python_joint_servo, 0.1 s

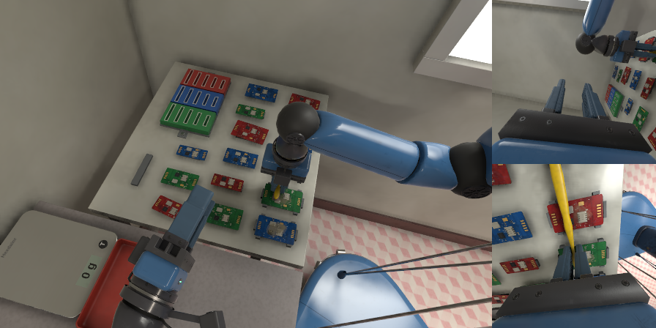R joints -21 7 95 0 -102 -88, 452 -74 27, 0 0 -100, -95 -31 0, 10. L joints 20 9 88 100 -101 5, 499 142 255, 14 -98 14, 8 -13 -99, 34. Torso joints 662. Base. Camera 363 282 653, 25 -48 -84, -84 -54 6
right.servo_j([-0.362, 0.118, 1.666, 0.004, -1.786, -1.528])
right.gripper.move(0.010)
left.servo_j([0.357, 0.154, 1.538, 1.740, -1.765, 0.088])
left.gripper.move(0.034)
torso.move(0.662)
base.move(0.000, 0.000, 0.000)

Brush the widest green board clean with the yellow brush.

right.servo_j([-0.367, 0.034, 1.760, 0.002, -1.799, -1.524])
right.gripper.move(0.000)
